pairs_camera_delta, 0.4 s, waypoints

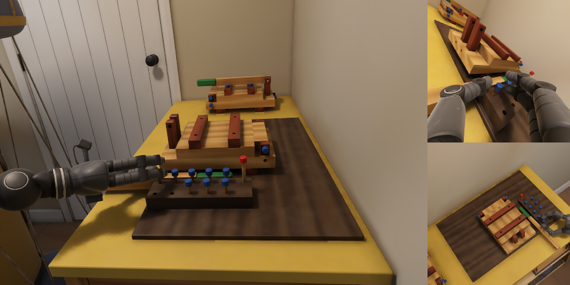R -140 62 668, 83 -9 56, 53 -21 -82, 24, tips 0 -24 177, 15 23 178, -15 23 178. Base. Camera 394, -8 -91 -40

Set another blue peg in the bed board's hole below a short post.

position x=-1 y=+2 z=+0 rotation rx=-0.1 ry=+0.1 rz=+0.1 grip=-7 thumb thumb_x=+0 thumb_y=+6 thumb_z=+0 index index_x=+0 index_y=-4 index_z=+0 middle middle_x=+0 middle_y=-5 middle_z=+0 | base forward=+0 left=+0 turn_left=+0.0
